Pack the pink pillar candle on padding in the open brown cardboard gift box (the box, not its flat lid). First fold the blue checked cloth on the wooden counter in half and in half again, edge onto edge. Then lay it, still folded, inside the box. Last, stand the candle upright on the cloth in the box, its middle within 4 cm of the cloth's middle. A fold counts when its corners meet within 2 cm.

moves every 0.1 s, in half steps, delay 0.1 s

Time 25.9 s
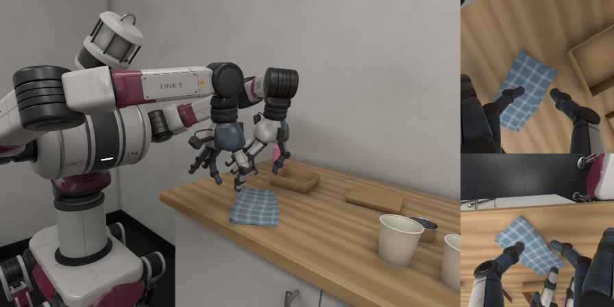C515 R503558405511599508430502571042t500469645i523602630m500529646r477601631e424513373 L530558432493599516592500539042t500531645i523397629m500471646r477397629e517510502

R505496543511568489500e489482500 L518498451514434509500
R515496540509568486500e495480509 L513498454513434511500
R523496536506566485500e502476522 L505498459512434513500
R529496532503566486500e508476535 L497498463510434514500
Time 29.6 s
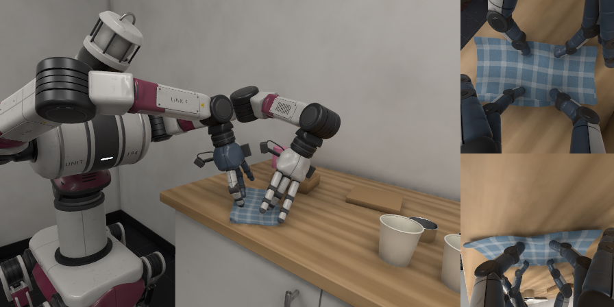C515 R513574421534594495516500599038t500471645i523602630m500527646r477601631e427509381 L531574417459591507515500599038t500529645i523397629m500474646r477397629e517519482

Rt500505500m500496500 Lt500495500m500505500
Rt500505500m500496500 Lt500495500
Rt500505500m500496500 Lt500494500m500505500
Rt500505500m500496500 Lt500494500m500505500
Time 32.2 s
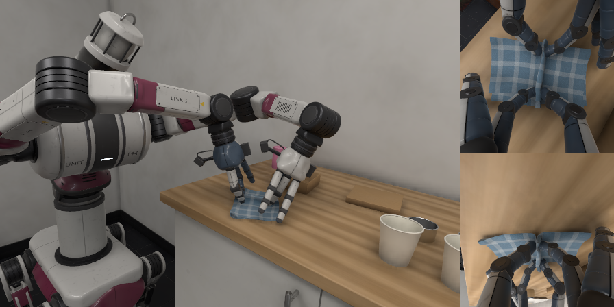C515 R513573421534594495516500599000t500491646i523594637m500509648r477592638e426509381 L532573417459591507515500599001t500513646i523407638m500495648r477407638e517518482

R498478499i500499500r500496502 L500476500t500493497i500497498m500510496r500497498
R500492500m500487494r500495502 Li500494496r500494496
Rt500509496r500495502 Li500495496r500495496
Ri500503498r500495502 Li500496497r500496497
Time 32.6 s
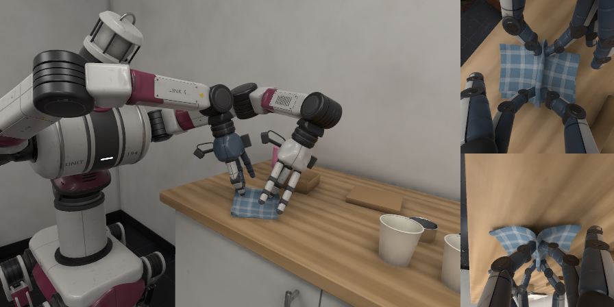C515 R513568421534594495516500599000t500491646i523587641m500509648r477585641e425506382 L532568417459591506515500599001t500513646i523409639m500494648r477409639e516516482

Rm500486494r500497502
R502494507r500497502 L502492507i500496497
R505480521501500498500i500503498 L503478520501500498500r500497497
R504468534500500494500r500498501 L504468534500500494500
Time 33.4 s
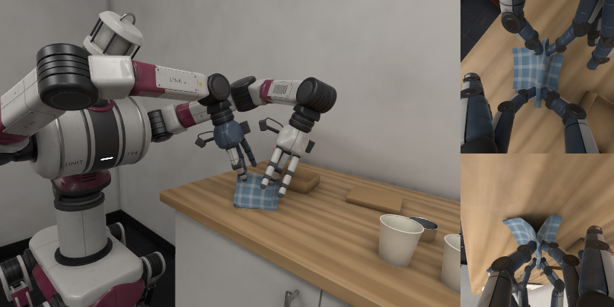C515 R514560429541591495516498599000t500491646i523587641m500509648r477578645e425503385 L533560425466594507515498599001t500513646i523406636m500494648r477409639e516510491

R502466539506500479500 L502466539505500481500e493476542
R502468539504498478500 L503468537505500481500e492476540
R505470538503498480500 L506468536505500481500e490478539
R505468538503500480500 L505464538503500480500
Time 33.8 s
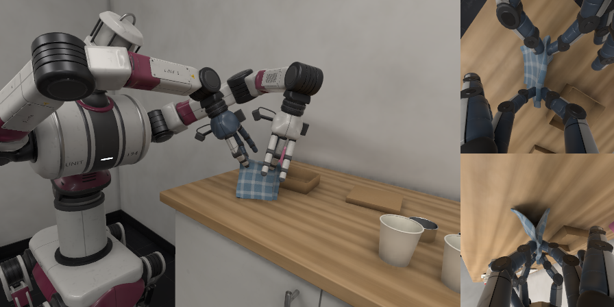C515 R515553437554584498515493599000t500491646i523588640m500509648r477578645e423498387 L534553433480597510514492599001t500513646i523406636m500494648r477409639e514505500

R504468540506500479500e497496501 L502466539504500478500
R502478529504500484500e504508495 L504478529504500484500
R502490511503500493500 L504492512503500493500
hold
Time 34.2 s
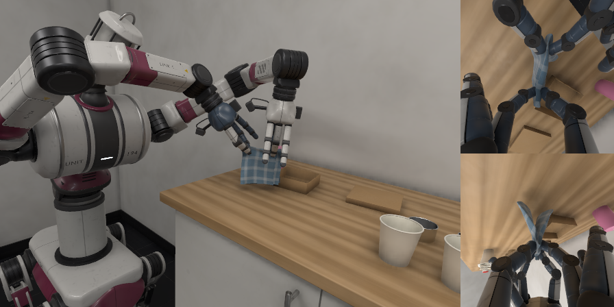C515 R516546445565576500513488598000t500491646i523589640m500509648r477578645e422496388 L535546441494599512513488598001t500513646i523406636m500494648r477409639e512500507

hold
hold
hold
hold
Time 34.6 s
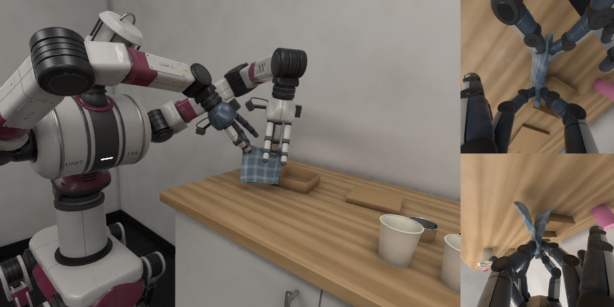C515 R516546446566575501513487598000t500491646i523589640m500509648r477578645e422496388 L535546441495599513513488598001t500513646i523406636m500494648r477409639e512500508

R501500498
hold
L503502499
hold
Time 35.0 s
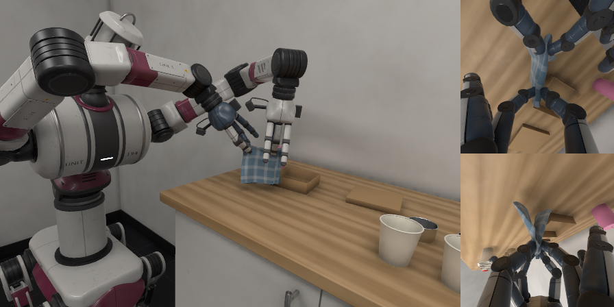C515 R516546445566575501513487598000t500491646i523589640m500509648r477578645e422497388 L535546441495599513513488598001t500513646i523406636m500494648r477409639e512500508

hold
hold
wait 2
R499502497499500502500 L499502497499500502500
R496512482496500509500 L498512482498500510500
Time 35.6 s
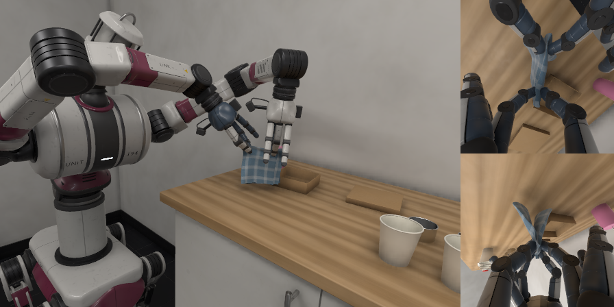C515 R517546445566575501513487598000t500491646i523589640m500509648r477578645e422497388 L535546441495599513513488598001t500513646i523406636m500494648r477409639e512500508

R497522463495500519500 L497524463495502519500
R497528452495500524500 L497530452495502524500
R494526453495500526500 L497530452495500526500
R492522452495500524500 L494526453493500523500
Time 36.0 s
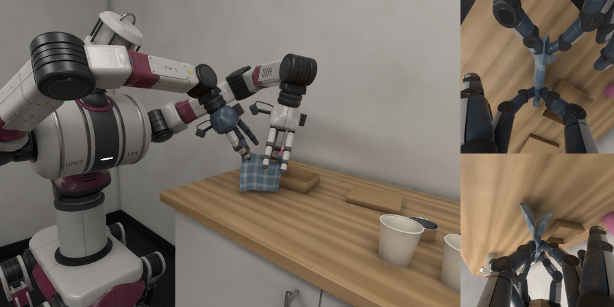C515 R516550439557582499514492599000t500491646i523589640m500509648r477578645e423499386 L535550434483598511515492599001t500513646i523406636m500494648r477409639e514503501

R494522453495500524500 L494524453494500521500
R495526451497502520500 L494528453497500520500
R494530453497502518500e508524486 L494530453497500518500
R494532455496500516500e507528481 L494532455499500515500
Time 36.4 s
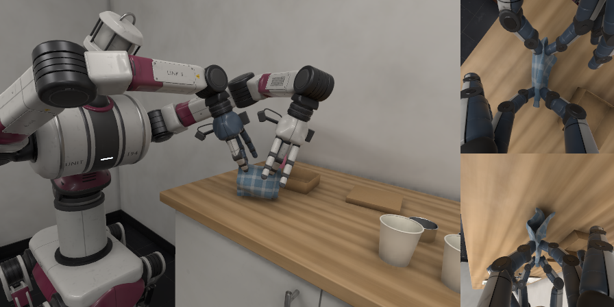C515 R514555428542591496515497599000t500491646i523589640m500509648r477578645e425503384 L533556424467594508516497599001t500513646i523406636m500494648r477409639e515509489

R495532457498500512500e501520481 L495534457498500512500
R494536459e498514478 L494538459
R495536462e493516472 L493536461m500510496
R494534464499500502500 L494534464500500500500
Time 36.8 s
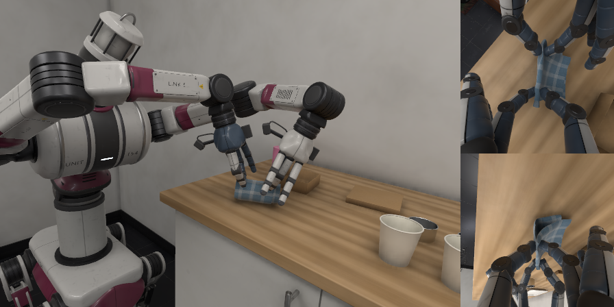C515 R513563419534594495515500599000t500491646i523589640m500509648r477578645e425507380 L532563415458591507516500599001t500513646i523406636m500494648r477409639e515515479

R496530466 L496532466
R495528468 L496530471
R495524473 L495522473
R497512484 L497512484
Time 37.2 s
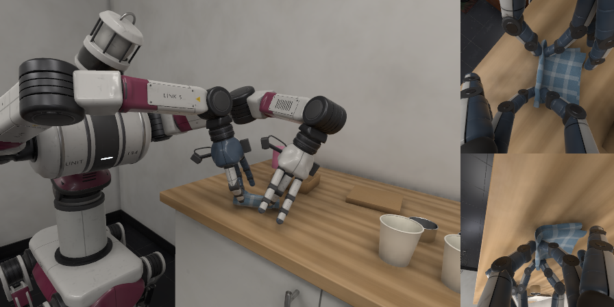C515 R511570411534594495515500599000t500491646i523589640m500509648r477578645e423510374 L530570407458591507516500599001t500513646i523406636m500494648r477409639e513519471

hold
hold
hold
hold
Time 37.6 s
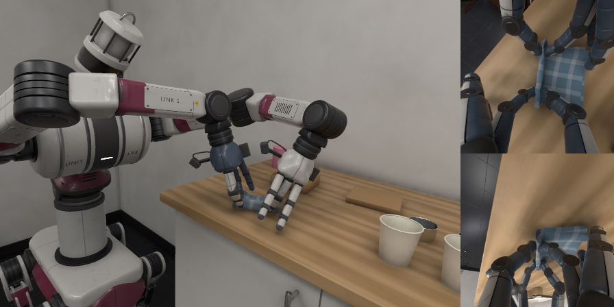C515 R511571409534594495515500599000t500491646i523589640m500509648r477578645e423511373 L530571405458591507516500599001t500513646i523406636m500494648r477409639e512520469

hold
R499500502
L499498502
hold
hold
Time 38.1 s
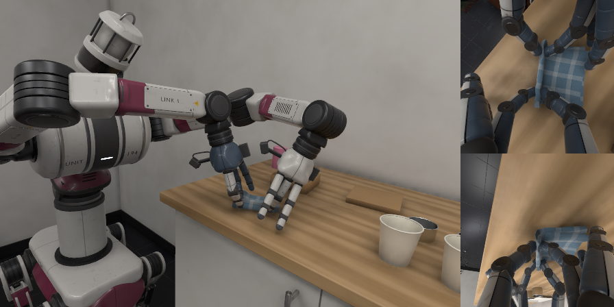C515 R511571410534594495515500599000t500491646i523589640m500509648r477578645e423511373 L530571406458591507516500599001t500513646i523406636m500494648r477409639e513520469

hold
Rt500507497i500501499m500488495r500502499 Lt500494498i500498498m500507497r500498498
Rt500498498i500506496m500498497r500512494 Lt500501499i500496497m500498498r500496497
Rt500488499i500507495m500509498r500519488 Lt500509499m500487499r500489492
Rt500485499i500512491m500514499r500516490 Lt500511499i500495496m500484499r500490492
Rt500486500i500510492m500514500r500512491 Lt500511499i500496496m500485499
Rt500492500m500508500r500509493 Lt500506500i500496496m500492500
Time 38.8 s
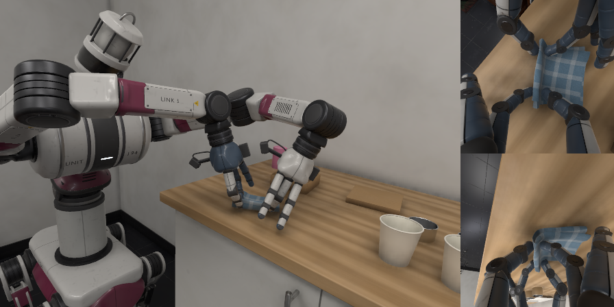C515 R511571410534594495515500599014t500484645i523596635m500515646r477593636e423511373 L530571406458591507516500599015t500518645i523403634m500485647r477404635e513520470

Rm500503500 Lt500503500
Li500498498m500499500r500496496
hold
Rr500501499
Li500496497
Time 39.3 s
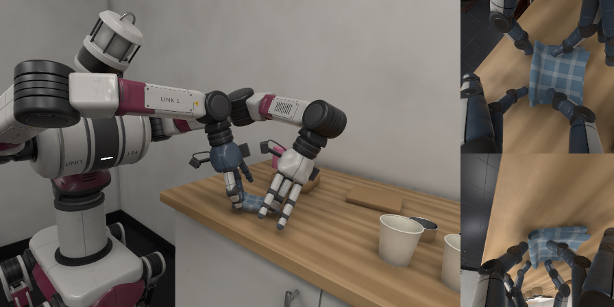C515 R511571410534594495515500599029t500476645i523603629m500523646r477602630e423511373 L530571406458591507516500599029t500524645i523404635m500478647r477404635e513520470

hold
hold
R500470500 L500470500t500507500i500496496m500493500
R499442497 L500444500500498500500i500496496
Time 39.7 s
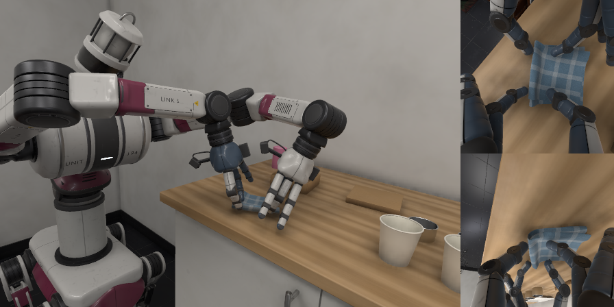C515 R511571410533594495515500599029t500476645i523603629m500523646r477603629e423511373 L530571406458591507516500599029t500524645i523401632m500477647r477404635e513520470

R484426485502502501500e482472496 L495438502500494496500
R470428465502506505500e472472483 L493454506500488494500m500498500
R452436439501510509500e457472467 L493472506500480489500
R436444420502512511500e449476455 L492486510501474485500
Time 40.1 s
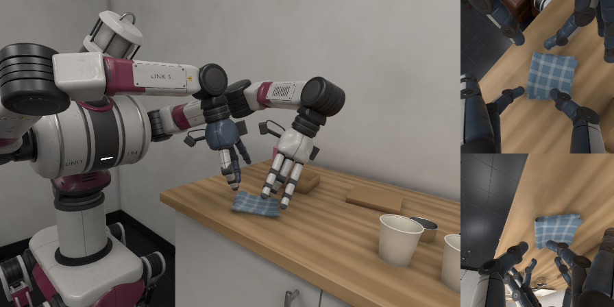C515 R507556404531595495518500598029t500476645i523603629m500523646r477603629e419505372 L529559406461592504509500600042t500531645i523401633m500471647r477404635e511514471

R423456409503514514500e437482446 L486490514500470483500e510470559
R419470403503516514500e437488446 L484492513500470483500
R420486401504516517500e435496446 L486498514500468483500
R418492399504516517500e432500449 L487496512502468484500
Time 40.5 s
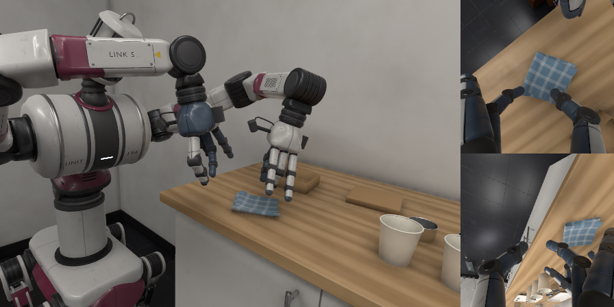C515 R490547385522597494528499596029t500476645i523603629m500523646r477603629e406501361 L527558409474596497487499599042t500531645i523401633m500471647r477404635e512507483

R418488401504516517500e433500456 L486496514504468484500
R420478401505516515500e437498463 L487490512504468482500
R424478407505514515500e442504467 L486496514506470485500
R431482412503514514500e450506473 L490500509507474488500
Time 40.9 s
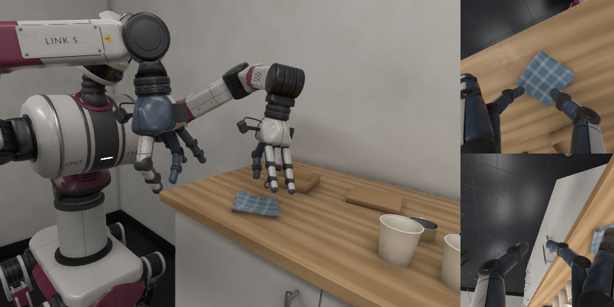C515 R472544364512599496539499592030t500476645i523603629m500523646r477603629e391501351 L524557412487599495463500593042t500531645i523401633m500471647r477404635e511501491

R438480421504512512500 L490498509507476488500
R441478429505512510500 L490494509507478488500e491486507
R444480434503512510500 L491494507506478489500e499498502
R450484439503510510500 L493500506505480491500e502502501
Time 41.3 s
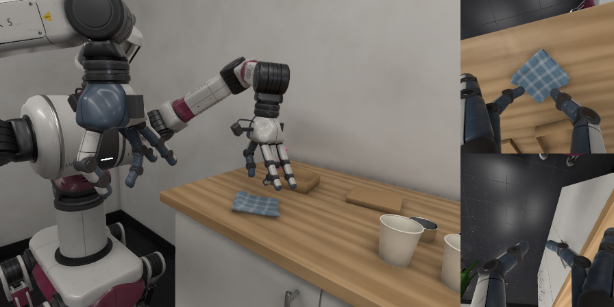C515 R459539348504600499547499588030t500476645i523603629m500523646r477603629e381502346 L522556414497600498447500585042t500531645i523401633m500471647r477404635e509497493

R470490461 L496502505504488495500e502502501
hold
hold
hold
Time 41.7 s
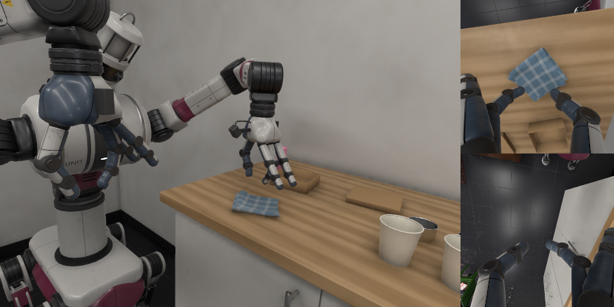C515 R453537341501600500550499587030t500476645i523603629m500523646r477603629e377502344 L521556415500600500441500581042t500531645i523401633m500471647r477404635e509497493

L501500498
hold
L491506495502518501500t500491500m500509500r500493494
L477522483506550502500t500497499i500496497m500503499
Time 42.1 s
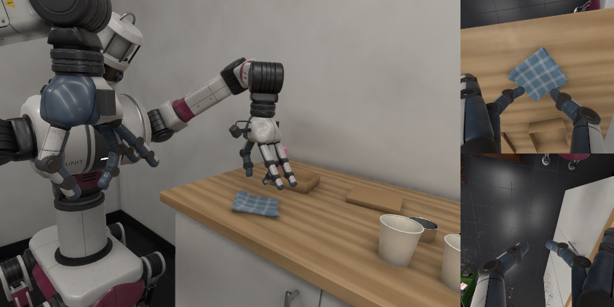C515 R453537341501600500550500587030t500476645i523603629m500523646r477603629e377502345 L521556414500600500442500582042t500531645i523401633m500471647r477404635e509497493

L467532473508572501500t500494499i500498499m500508498r500496497e505520463
L464534471508578501500t500494500i500497497m500505500r500496496e505520459
L467534475507572503500t500496500i500498498m500503501e501520462
R498498499 L472534479507560503500t500496500m500503501e503522469
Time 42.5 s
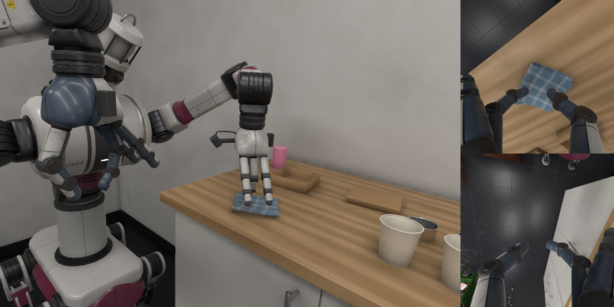C515 R454538341500600500550500587030t500476645i523603629m500523646r477603629e377502344 L515563409501600506490494599027t500524645i523400632m500479646r477399631e509500486

L480534486504540501500m500503499r500499499e502516477
L491540495502518501500t500494499i500500499m500508498r500504503e507518488
L501536498t500499500i500498498m500502500r500500501e507514494
L500528500t500496499i500499499m500506499r500502502
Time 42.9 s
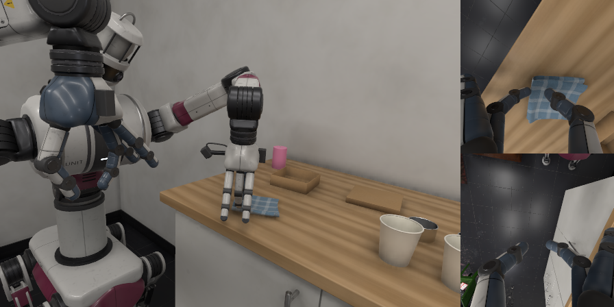C515 R453538341501600500550500587030t500476645i523603629m500523646r477603629e377502344 L511569407502600509515491598021t500521645i523400632m500482646r477398630e510504481

L497514501t500501500m500497501r500498498
hold
Lt500501501i500496496
hold
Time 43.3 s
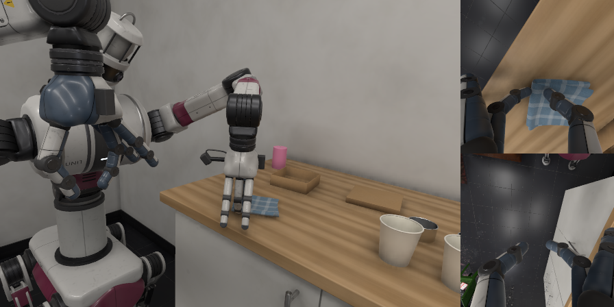C515 R453537341501600500550500587030t500476645i523603629m500523646r477603629e377502344 L511573407502600509515491599019t500520644i523402633m500483646r477398630e511505480

hold
Li500498498
Li500495496
Lt500496500m500503500
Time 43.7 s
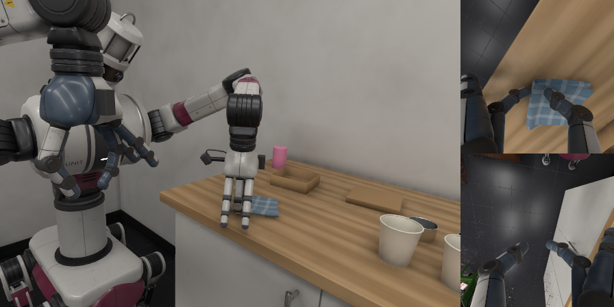C515 R453537341501600500550500587030t500476645i523603629m500523646r477603629e377502344 L511573407502600509514491599021t500520645i523403634m500482646r477398629e511505481

Lt500495500m500504500
Lt500495500m500504500
Lt500495500m500504500
Lt500495500m500504500
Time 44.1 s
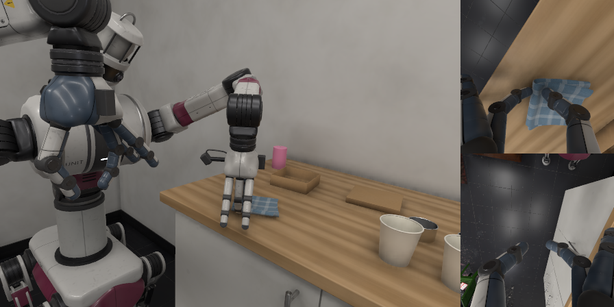C515 R453537341501600500550500587030t500476645i523603629m500523646r477603629e377502344 L511573407502600509514491599013t500516645i523399630m500485646r477398629e511505481

Lt500495500m500504500
Lt500494500m500505500
Lt500494500m500505500
Lt500494500m500506500
Lt500497499m500507499
Lt500495498m500507497
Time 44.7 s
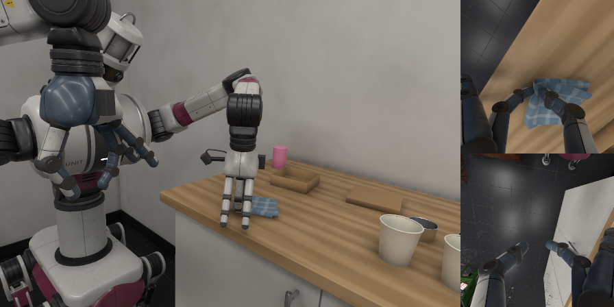C515 R453537341501600500550500587030t500476645i523603629m500523646r477603629e377502344 L511573407502600509514491599006t500511646i523398630m500487648r477398629e511505481

Lt500491496i500502501m500512495r500501502
Lt500490496i500506505m500513494r500504504
Li500508506r500506505
Li500506505r500506505
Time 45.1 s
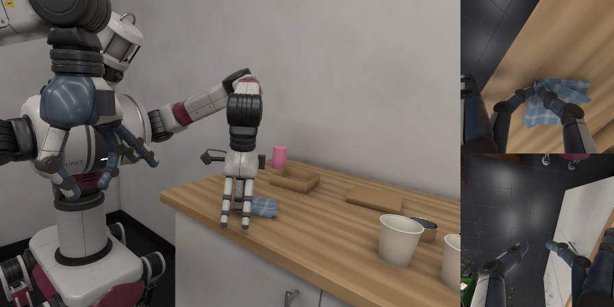C515 R453537341500600500550500587030t500476645i523603629m500523646r477603629e377502344 L511573407502600509514491599001t500509645i523402634m500490647r477398630e511505481

Li500504503r500506505
Li500502501r500506505
Lt500492497m500512495r500506504
L501496498t500499498i500497498m500505497r500501500
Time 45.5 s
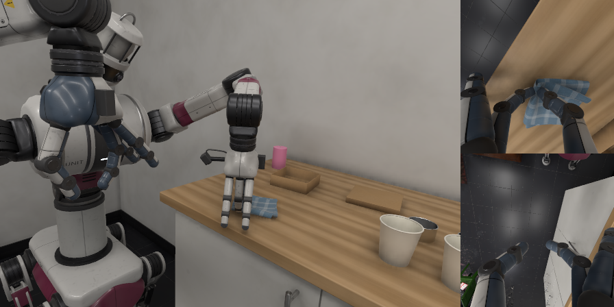C515 R453537341501600500550500587030t500476645i523603629m500523646r477603629e377502344 L511573407502600509514491599001t500509645i523410639m500490647r477405636e511505481

L501492498t500512500i500490493m500491499r500494495
L499488497t500521500i500488490m500482500r500489491
L499484497t500522500i500491492m500480500
L501474498t500515499i500493494m500486500r500494495
